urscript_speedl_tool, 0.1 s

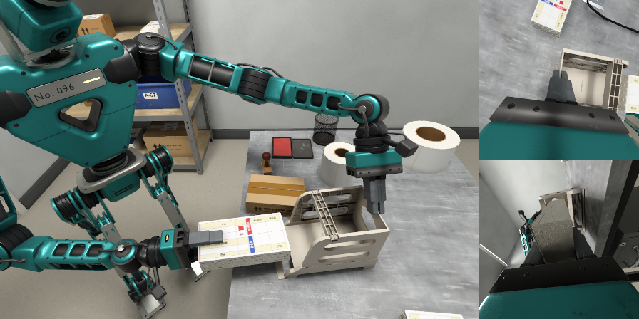R -89 532 324, 100 0 10, 0 100 0, 48. L 254 462 352, 5 82 -57, -100 0 -9, 3. Camera 613, -5 65 76, 100 8 0

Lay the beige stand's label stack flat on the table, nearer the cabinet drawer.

speedl(in_tool([0.003, -0.001, -0.007, 0.00, 0.00, 0.00]), a=5) # right
rq_move(233) # right
speedl(in_tool([-0.031, -0.021, -0.034, 0.21, 0.00, -0.30]), a=5) # left
rq_move(255) # left
